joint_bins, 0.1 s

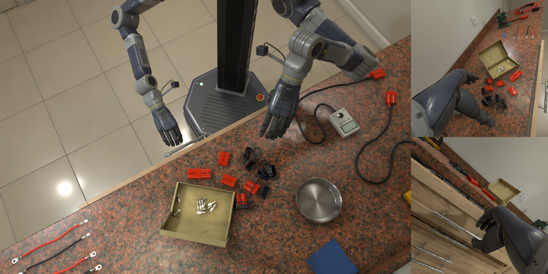R joints 70 41 -106 90 83 -17 -47, 511 -84 837, 35 35 -87, 61 61 50, 28, tips 15 25 124, 21 68 125, 4 69 125, -12 69 122, -28 71 109. L joints 55 84 -49 105 70 -97 45, 498 230 1178, 6 -18 -98, -100 -5 -5, 96, tips 15 12 123, 21 -106 124, 4 -106 125, -13 -107 122, -28 -104 102. Torso joints 602. Camera 972 210 2125, -35 -13 -93, -28 96 -3

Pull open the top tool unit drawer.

119 121 135 116 139 129 111 74 128 128 128 128 128 128 128 128 128 128 128 128 128 128 128 128 128 128 128 128 128 128 255 128 128 128 128 128 128 128 128 128 128 128 128 128 128 128 128
